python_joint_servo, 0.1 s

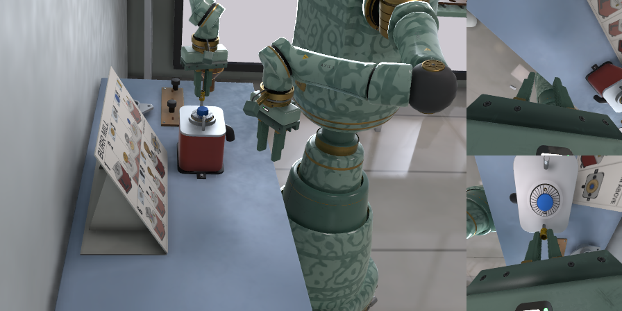R joints 92 19 -102 102 -124 93 -34, 415 -38 951, 0 0 -100, 100 1 0, 13. L joints 83 72 -86 124 114 -103 -77, 376 318 984, 0 0 -100, 31 -95 0, 37. Torso joints 368. Base. Camera 878 1327 1677, -32 -78 -54, -94 33 8
right.servo_j([1.611, 0.325, -1.786, 1.786, -2.161, 1.621, -0.587])
right.gripper.move(0.013)
left.servo_j([1.444, 1.248, -1.509, 2.163, 1.989, -1.795, -1.350])
left.gripper.move(0.037)
torso.move(0.368)
base.move(0.000, 0.000, 0.000)

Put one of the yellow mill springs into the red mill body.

right.servo_j([1.600, 0.324, -1.792, 1.782, -2.169, 1.612, -0.584])
right.gripper.move(0.000)
